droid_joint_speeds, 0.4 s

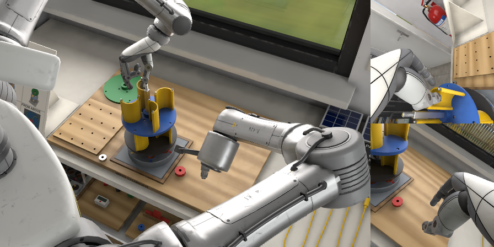R joints 91 26 -104 96 -133 36 -93, 539 104 139, -10 15 -98, 83 56 0, 23, tips 14 24 134, 16 78 136, 7 46 80, -11 43 71. L joints 107 60 -131 98 135 -87 173, 505 387 256, -20 -26 -95, 85 -52 -4, 8, tips 16 -33 134, 17 -68 136, 7 -47 72, -11 -45 64. Torso joints 833. Camera 39 -471 1086, 42 56 -72, 80 -60 0

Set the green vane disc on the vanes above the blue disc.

[0.00, 0.00, 0.00, -0.01, 0.01, -0.01, -0.01, 0.78, 0.000, 0.000, 0.000, 0.000, 0.000, 0.000, 0.000, 0.000, 0.000, 0.000, 0.000, 0.000, 0.16, 0.06, -0.02, 0.00, -0.21, -0.20, -0.17, 0.74, -0.004, 0.022, 0.000, 0.000, -0.018, -0.001, 0.000, -0.004, 0.008, 0.000, 0.004, 0.013, 0.000]
